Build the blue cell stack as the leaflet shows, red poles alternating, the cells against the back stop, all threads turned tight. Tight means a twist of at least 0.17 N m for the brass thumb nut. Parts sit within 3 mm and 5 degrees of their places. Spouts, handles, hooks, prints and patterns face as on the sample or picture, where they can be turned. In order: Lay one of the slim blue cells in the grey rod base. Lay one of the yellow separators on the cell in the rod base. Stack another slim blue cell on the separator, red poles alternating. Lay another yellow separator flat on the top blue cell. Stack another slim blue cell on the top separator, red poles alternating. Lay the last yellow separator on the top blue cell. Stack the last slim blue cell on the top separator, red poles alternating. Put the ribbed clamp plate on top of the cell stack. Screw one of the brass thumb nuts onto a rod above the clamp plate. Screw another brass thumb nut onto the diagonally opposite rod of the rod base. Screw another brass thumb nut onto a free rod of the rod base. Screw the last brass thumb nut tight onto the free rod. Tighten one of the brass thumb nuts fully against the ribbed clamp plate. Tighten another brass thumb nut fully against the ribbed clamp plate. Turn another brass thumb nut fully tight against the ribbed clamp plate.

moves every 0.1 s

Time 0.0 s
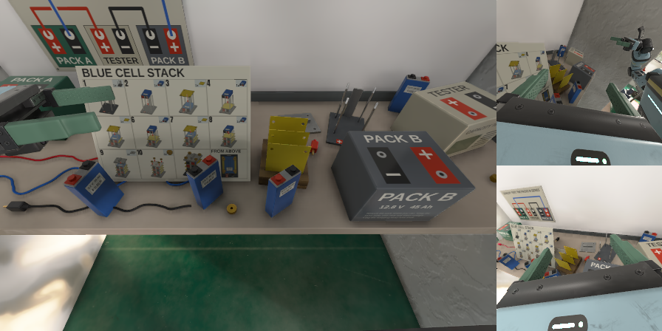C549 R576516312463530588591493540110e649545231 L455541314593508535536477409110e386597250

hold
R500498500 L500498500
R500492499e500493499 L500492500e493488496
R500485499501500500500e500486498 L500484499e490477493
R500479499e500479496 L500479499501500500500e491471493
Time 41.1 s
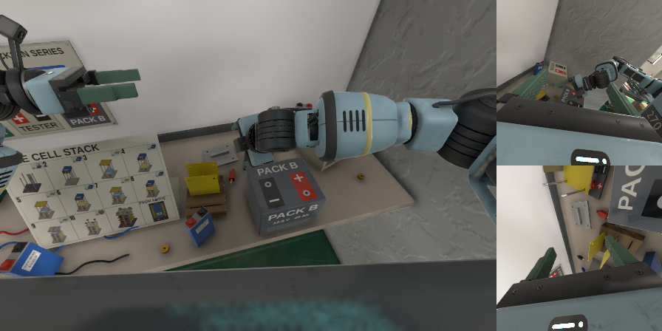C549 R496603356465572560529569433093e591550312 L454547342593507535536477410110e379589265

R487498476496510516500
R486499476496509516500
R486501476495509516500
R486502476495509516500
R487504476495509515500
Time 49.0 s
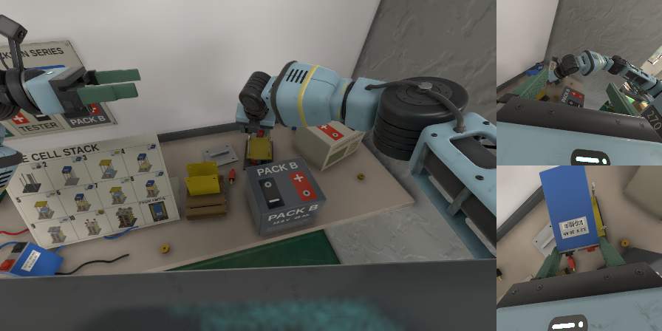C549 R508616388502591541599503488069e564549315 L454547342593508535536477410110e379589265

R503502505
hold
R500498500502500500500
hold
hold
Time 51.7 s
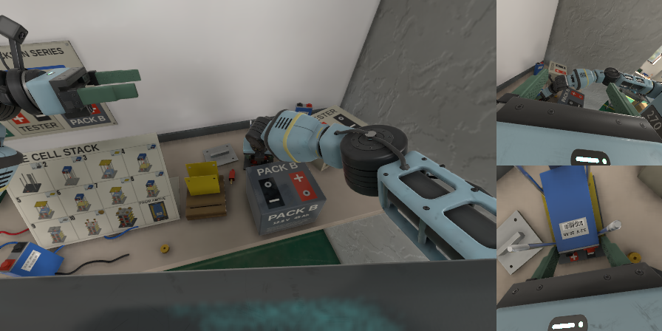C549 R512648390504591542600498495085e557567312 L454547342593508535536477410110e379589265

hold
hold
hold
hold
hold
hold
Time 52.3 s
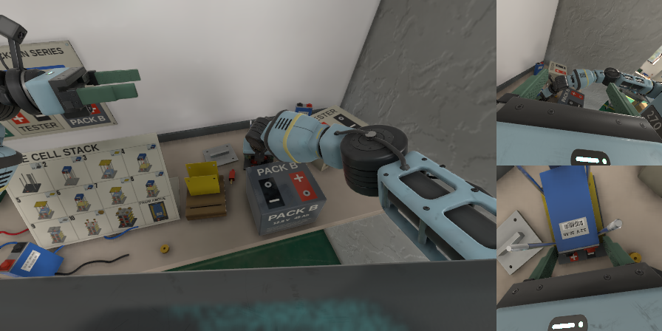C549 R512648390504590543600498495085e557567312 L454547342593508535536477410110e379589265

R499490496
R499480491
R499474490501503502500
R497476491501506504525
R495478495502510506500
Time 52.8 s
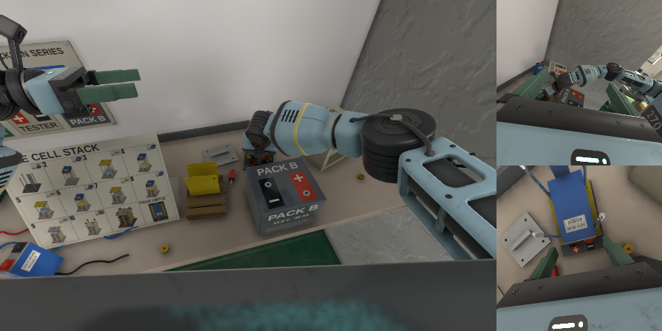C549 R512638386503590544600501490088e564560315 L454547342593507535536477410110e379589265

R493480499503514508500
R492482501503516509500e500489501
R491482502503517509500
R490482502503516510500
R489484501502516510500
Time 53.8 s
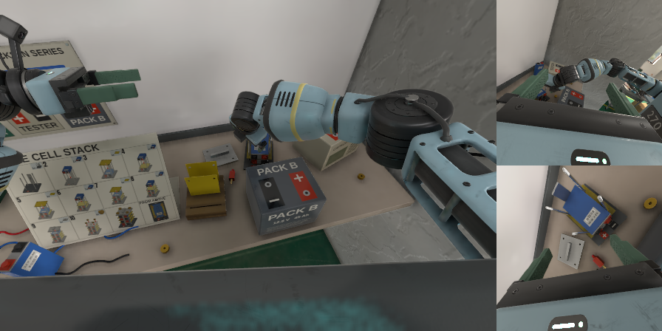C549 R501620386500585553570537440110e563553315 L454547342593507535536477410110e379589265

R486487497502515511500
R486487496502515511500
R486488495503516511500e495495500
R485489493503515511500e494495500
R485490492502515511500
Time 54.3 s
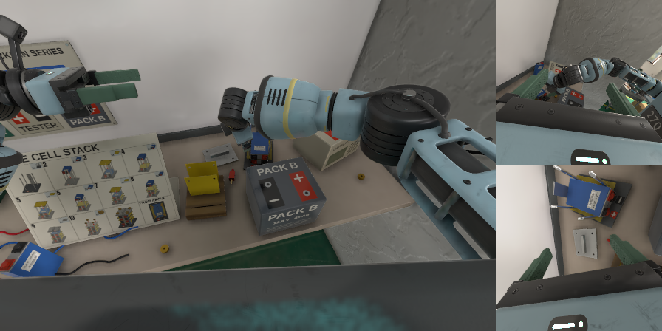C549 R493613384499582557541553425110e560551315 L454547342593508535536477410110e379589265

R486490492502515512500
R486493491502515512500
R486494490502515512500
R485495488502514512500
R486496487502514512500
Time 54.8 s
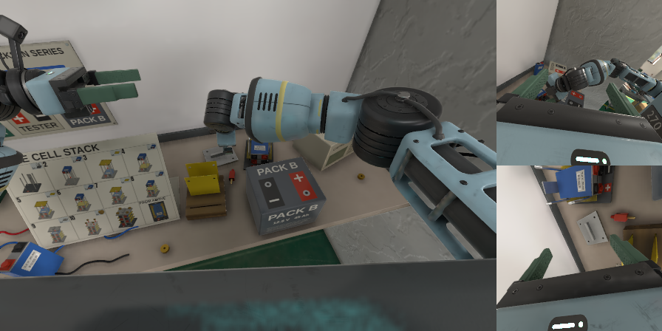C549 R485609378497579561506561421110e557552315 L454547342593508535536477410110e379589265

R487496487503514512500
R488498487502514512500
R488499487502514513500
R488500486502514513500
R489501485502514513500e495506499
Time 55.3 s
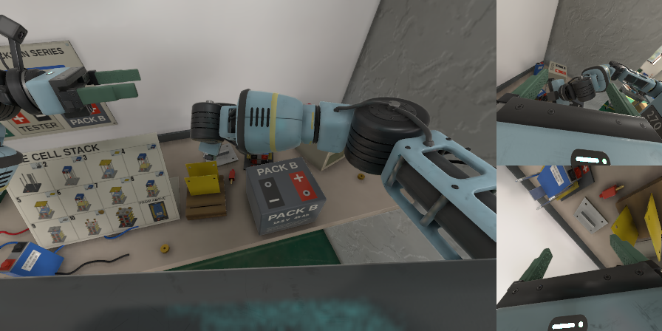C549 R478608371495575566470562427110e555556315 L454547342593507535536477410110e379589265

R489501484502514513500
R490503484501513513500
R490504485501513513500
R491504485502513513500
R492505484502513514500
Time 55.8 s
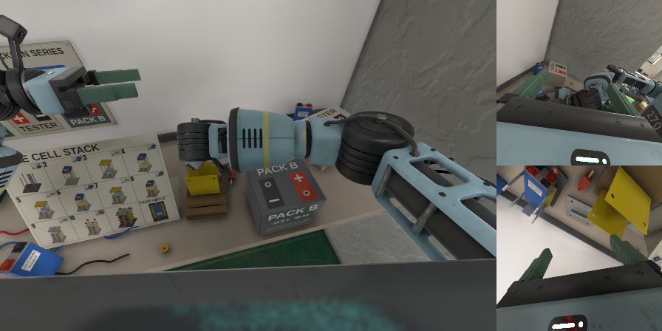C549 R473609362494572569438552441110e553561313 L454547342593507535536477410110e379589265

R492505484502513514500
R493506484501513514500
R493507484501513514500
R494508485502512514500
R495509485502512514500e497514495
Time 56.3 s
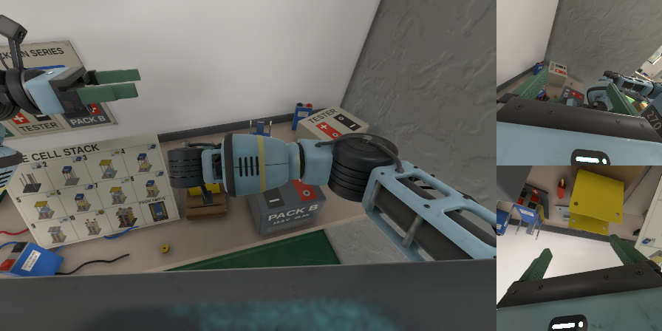C549 R469613353492567573414533460110e551570311 L454547342593507535536477410110e379589265

R495509485501512514500
R495510485501512514500
R496511486501512514500
R497511487501511514500
R499510490501509512500
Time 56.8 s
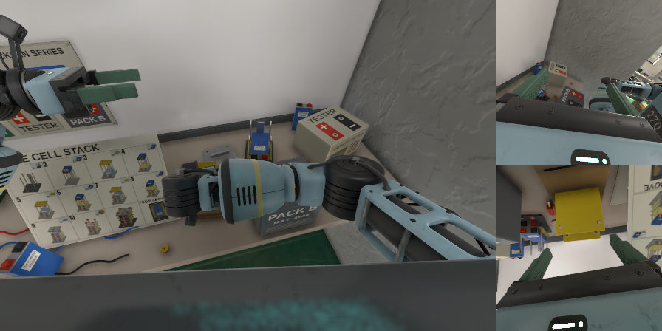C549 R466618345491564577402508482110e549580307 L454547342593508535536477410110e379589265

R499508493501506508500
R499504497501503504500
hold
hold
hold
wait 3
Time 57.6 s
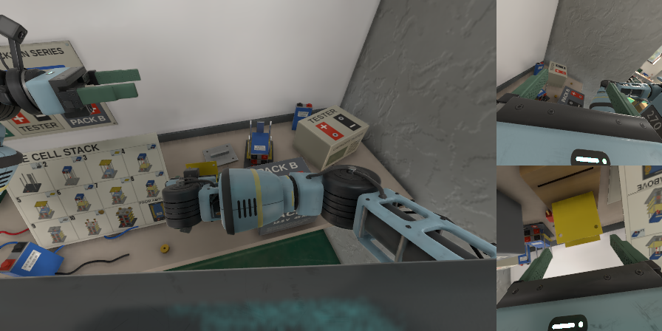C549 R466620344490562578401500487110e549583305 L454547342593507535536477410110e379589265

R500507505500499500500
R499515510500497499500
R499519512
R498518511500499500500e498502499
R498517509
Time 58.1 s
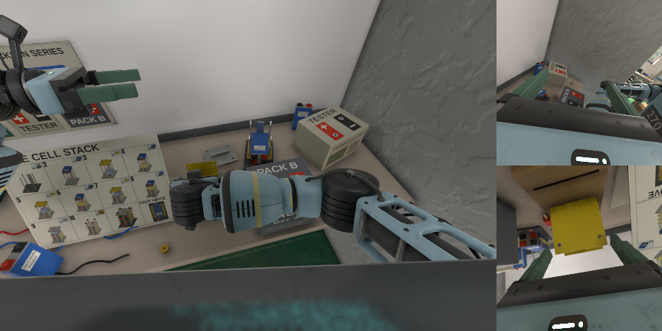C549 R465627348488562577401501485110e549585304 L454547342593508535536477410110e379589265

R499514508
R500507504
R500502501
hold
R500500500500500500484
hold
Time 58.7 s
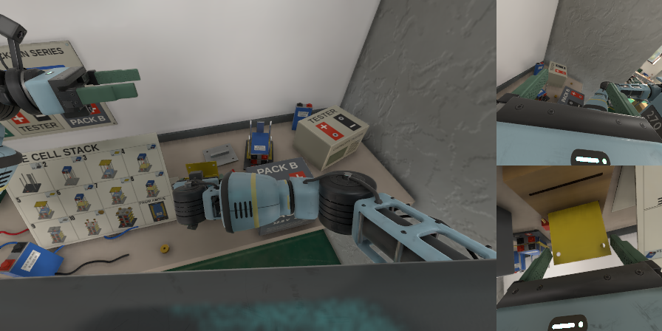C549 R465631350488562577401501484109e548586304 L454547342593507535536477410110e379589265

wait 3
R500500500500500500495
hold
hold
R500490500
R500479499500499499500
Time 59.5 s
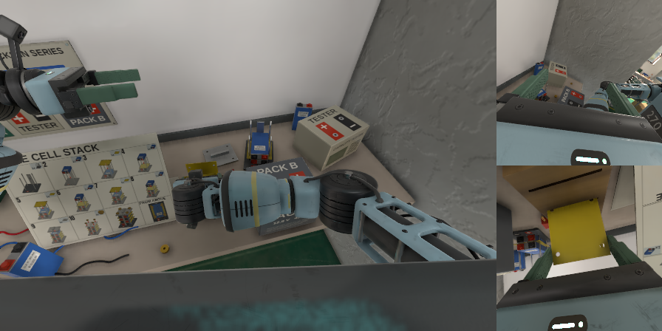C549 R465628350488562577401501484098e549585304 L454547342593507535536477410110e379589265

R500474500500497497500
R502475501500495493500
R503478503500493489500e502479510
R504481505501490487500e502477510
R505483506501489486500
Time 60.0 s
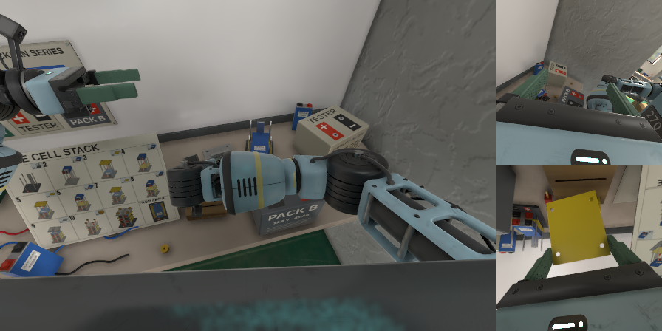C549 R467616352489563577406519471098e550576309 L454547342593507535536477410110e379589265

R507484507500489485500
R508485508500489485500
R508486509501489486500
R509487510501489486500
R510487510500489486500
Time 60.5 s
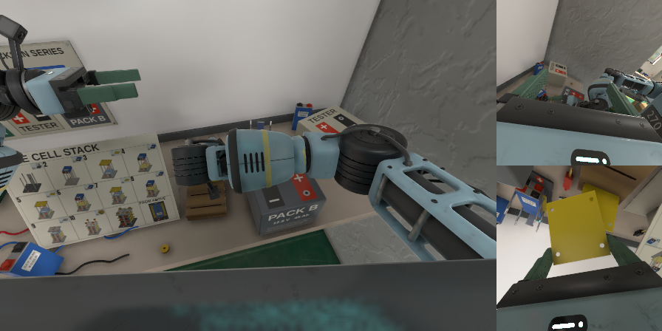C549 R471609357491565575423544453098e553566312 L454547342593507535536477410110e379589265

R510488510500489486500
R511489511500489485500e507479505
R511490512500488485500e507479504
R511491512500488486500e508482503
R511492512500489486500
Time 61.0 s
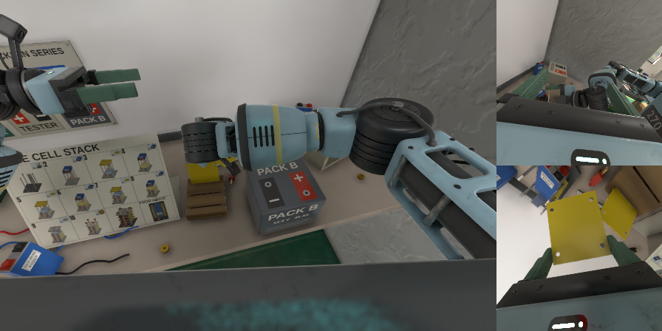C549 R477604362493567574447560440098e557555315 L454547342593507535536477410110e379589266

R512493513500489486500
R512493513500488486500
R512494513500488486500
R513495513500488486500
R513496513500488486500
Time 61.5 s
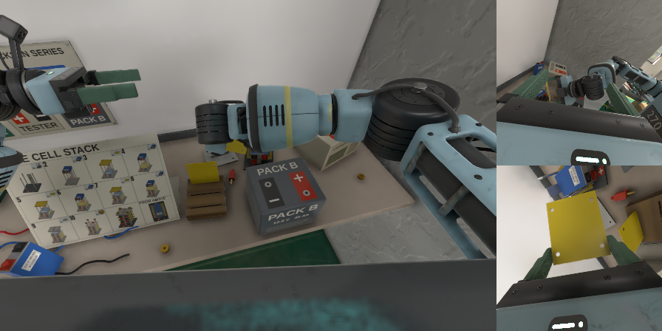C549 R484600370496569572483571432098e561548316 L454547342593507535536477410110e379589265

R513497513500488486500
R513497514499488486500
R512498514499488487500
R513499514500488487500e505489500
R513501513500487486500
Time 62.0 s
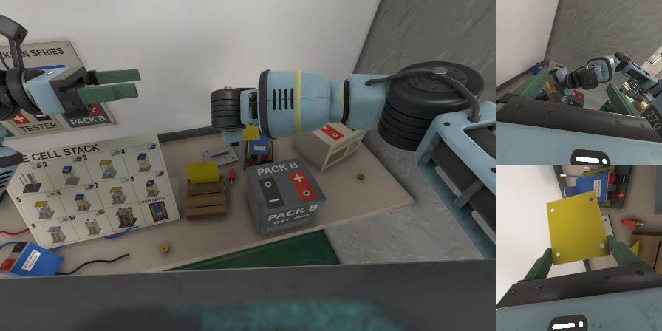C549 R491600377497570571514570431098e564543316 L454547342593507535536477410110e379589265

R513501513499487486500
R513502513499488487500
R513503513499488487500
R512504514500488486500
R512504513500487486500
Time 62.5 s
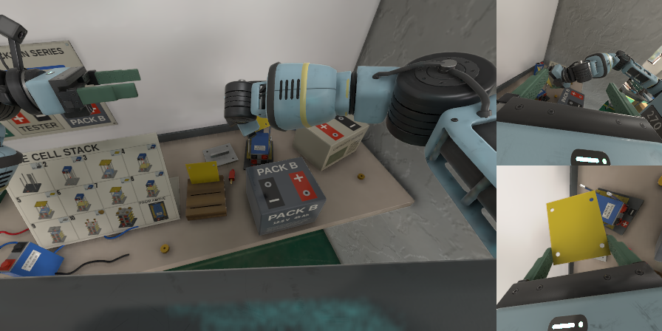C549 R498601385500572569551560438098e566540316 L454547342593508535536477410110e379589265

R512505512499487487500
R512506513499487487500
R513508513499487487500
R512509512499488487500
R511509512499488486500
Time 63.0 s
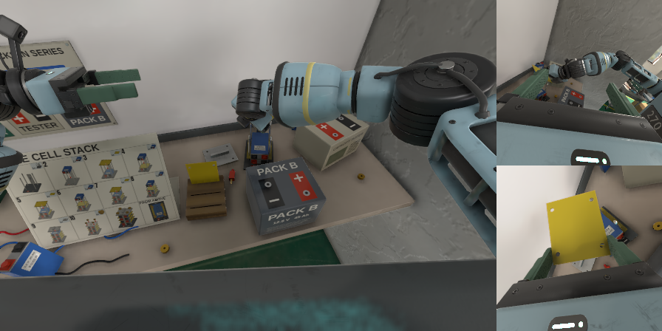C549 R505605392502574568577542453098e567541316 L454547342593508535536477410110e379589265

R510510511498487486500e496500500
R511511510498487487500e497500500
R511511510499487488500
R510512510499487487500
R509514509498487487500
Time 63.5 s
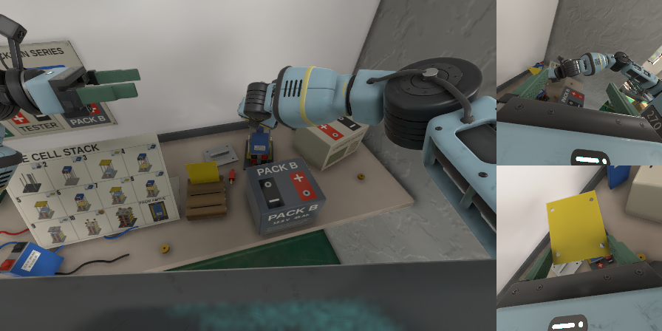C549 R510611397503575566593521471098e565542316 L454547342593508535536477410110e379589265

R507514508498487487500
R506514507499487488500
R505513504499490490500
R504509503499493493500
hold
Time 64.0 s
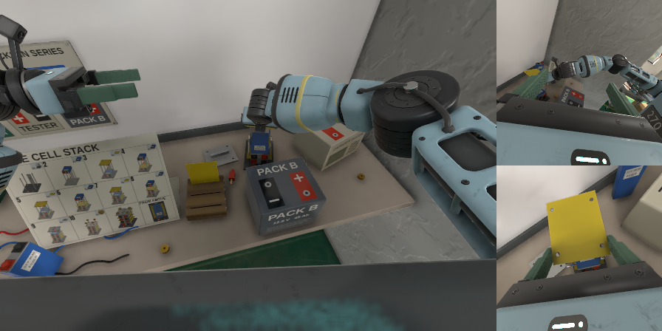C549 R513618401505576564600501491098e562546316 L454547342593508535536477410110e379589265

R501502500500499499500
R500500500
hold
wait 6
R499504491500501500500
R499508484500502499500
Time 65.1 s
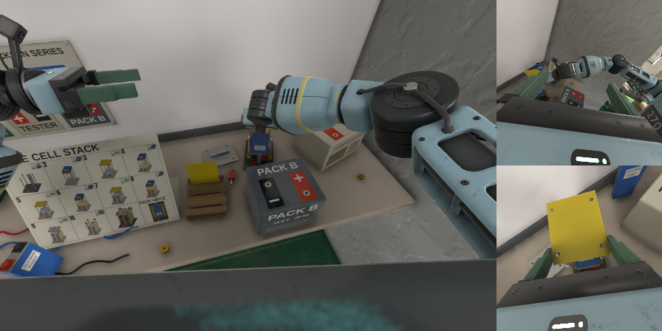C549 R513619399506576564600500491098e563547316 L454547342593507535536477410110e379589265

R500513488500502499500
R500516495
R499515499
R499510501
R500511500
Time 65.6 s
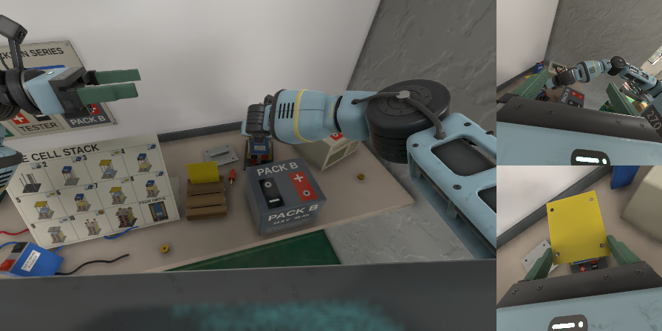C549 R513626396507576564599499489098e562550315 L454547342593507535536477410110e379589265

R500515499e495507499
R500527499
R501540499
R502547498
R500533502e492529495
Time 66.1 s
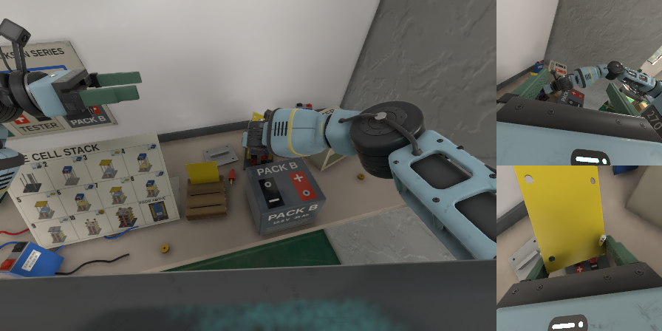C549 R513639395507577564599500489093e559559314 L454548342593508535536476410110e379590265

R500515501e495518495
R500510497e496510497
Re499503499
hold
hold
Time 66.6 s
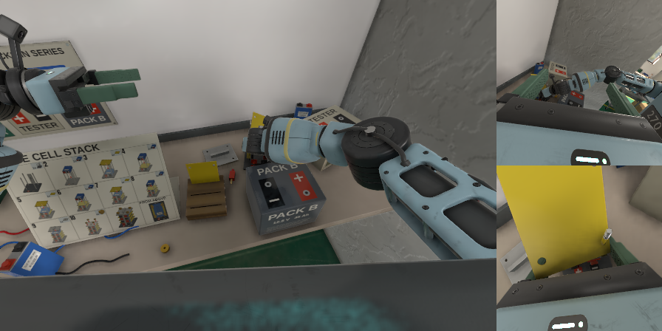C549 R513644396507576564599500489093e557564313 L454547342593507535536477410110e379589266

hold
hold
R500500500500500500517
hold
hold
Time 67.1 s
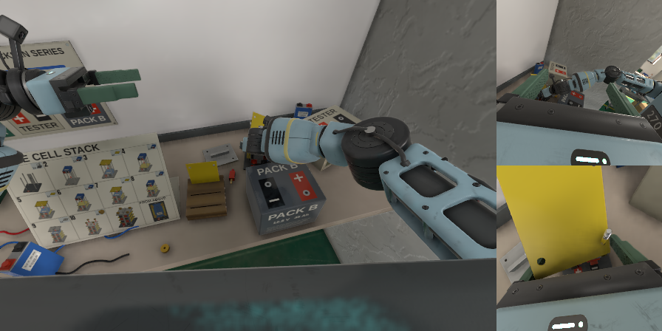C549 R513644396507576564599500489110e557564313 L454547342593507535536477410110e379589266

hold
R500498498
R499492493
R498486489
R498483487
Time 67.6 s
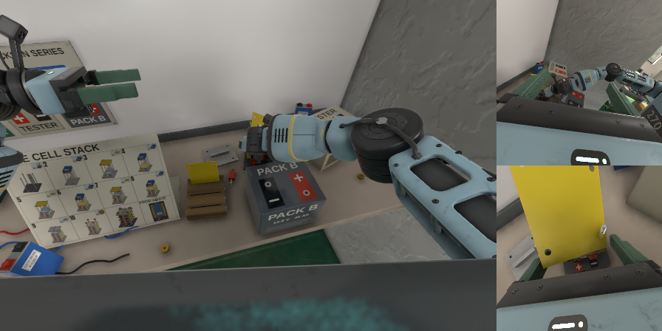C549 R513639393507576564599500489110e560561314 L454547342593507535536477410110e379589266

R498484486500500501500
R499483486500499502500
R500483488500498505500
R503484491500496509500
R505485492501495513500
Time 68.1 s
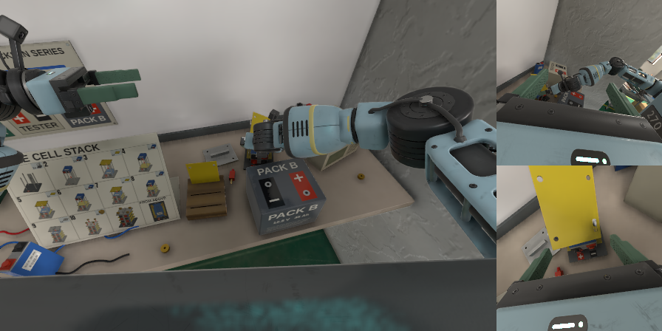C549 R513630386496576565599510494110e572552315 L454547342593507535536477410110e379590266

R506486495501494516500
R506488496501493517500
R507488497501493517500
R507489497501494515500e532500491
R505491498501495512500
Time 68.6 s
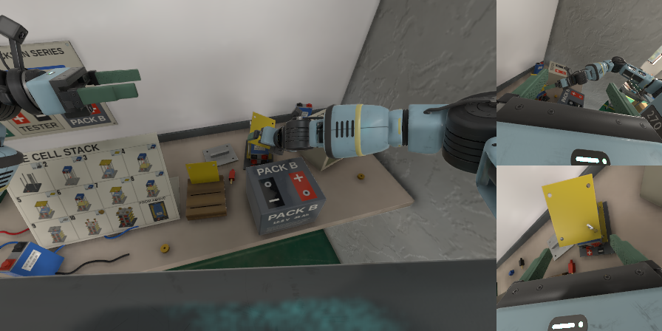C549 R517624384467569564592539505110e592551311 L454547342593507535536477410110e379589266

R503494499501497508500
hold
R500500499500500501500
hold
hold
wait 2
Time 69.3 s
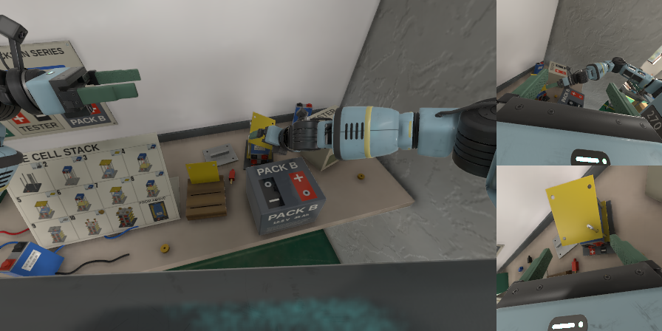C549 R517623384462567564590544507110e596552310 L454547342593507535536477410110e379589266

R501500501 B500500501
R503500500 B500500502
R504500500 B500500503
R505500499500501500500 B500500504
R506500499 B500500505
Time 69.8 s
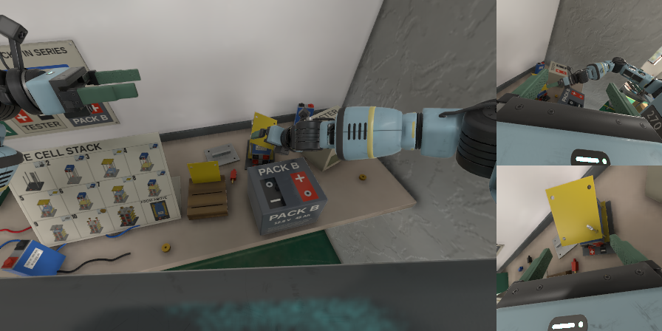C549 R519623384463567564590544506110e597552309 L454547342593507535536477410110e379589266

R507500499500501500500 B500500506
R508500499500502500500 B500500508
R509500499500502500500 B500500509
R510500499500502500500 B500500510
R512500499500502500500 B500500510
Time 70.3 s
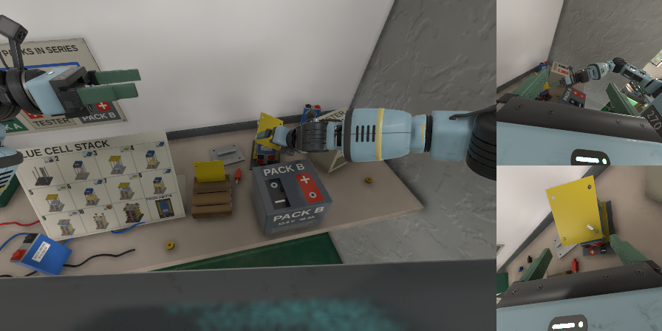C549 R524622383465567565590544503110e601552307 L454547342593507535536477410110e379589266

R513501498500502500500 B500500511
R514501497500503500500 B500500513
R515500497500503500500 B500500514
R516500498500503500500 B500500515
R516500497500503500500 B500500515
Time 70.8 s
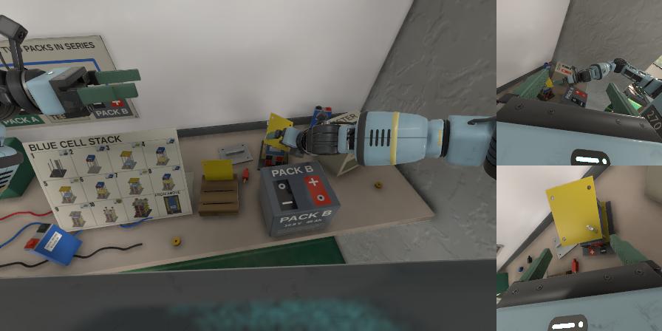C549 R532623382468567567590544499110e607552304 L454547342593507535536477410110e379589266

R517501496500503500500 B500500516
R519501496500503500500 B500500517
R519500496500504500500 B500500518
R520499495500504500500 B500500519
R521500494499504500500 B500500519
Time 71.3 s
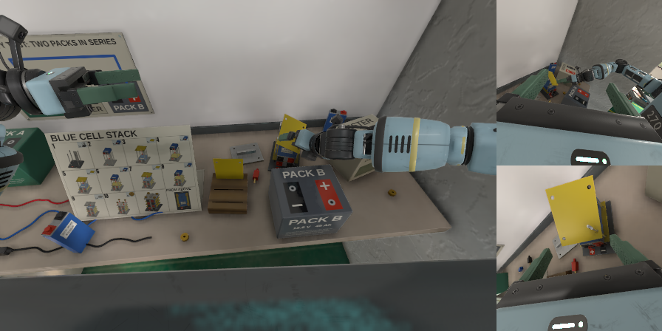C549 R543623379473567569589544493110e614553299 L454547342593507535536477410110e379589266

R522500494500504500500 B500500520
R522500494500504500500 B500500521
R522500493500504500500 B500500522
R522500493500504500500 B500500522
R523501492500505500500 B500500522
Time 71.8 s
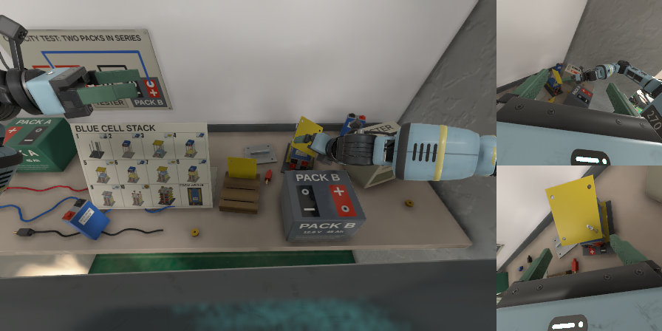C549 R553623376478567571589544486110e622553294 L454547342593507535536477410110e379589266

R524500491500505500500 B500500522
R524500491500505500500e513496487 B500500523
R524500490500505499500 B500500524
R524500490500505500500 B500500524
R525501489500504500500 B500500524
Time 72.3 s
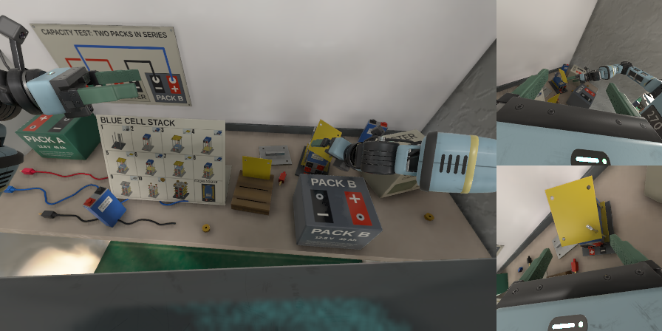C549 R568623370485567573587544477110e630552285 L454547342593507535536477410110e379590267

R524500488500504500500 B500500525
R524500488500505500500 B500500525
R524500488500505500500 B500500525
R524500487499505500500 B500500524
R524501486499505500500 B500500525
